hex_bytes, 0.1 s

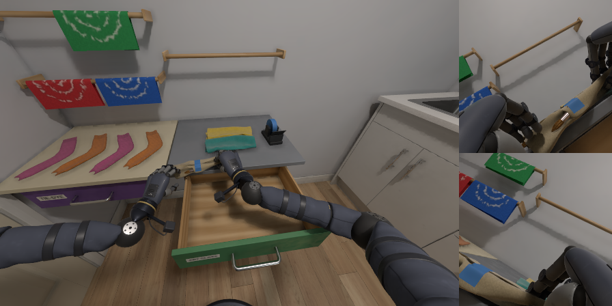R -51 427 474, -44 59 67, -24 -80 55, 3, tips 14 33 125, 21 50 126, 4 51 124, -13 47 121, -27 49 109. L -205 450 397, 20 58 79, -9 81 -57, 36, tips 15 -21 125, 21 -73 126, 4 -73 125, -13 -73 121, -27 -75 109. Base. Head 0 39. Camera 1258, 0 63 78, 100 0 0

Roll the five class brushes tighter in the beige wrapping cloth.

800800800800800800FFF8008008008008008008008008008008008008008008007FE7E9828800800800A04800800800800800800800800800800800800800800800800800800800800
